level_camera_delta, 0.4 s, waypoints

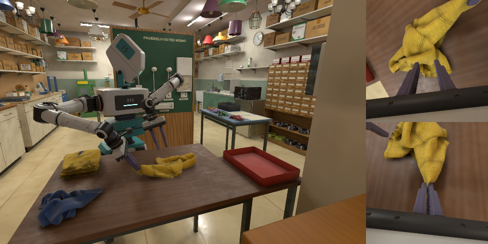R -232 446 845, 43 85 30, 21 23 -95, 4. L -118 388 990, 32 94 -12, -95 33 -1, 39. Base. Camera 1306, 0 24 97, 100 0 0

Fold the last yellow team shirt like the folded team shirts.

R500500500500500500501 L490538499509517485500 B500500500
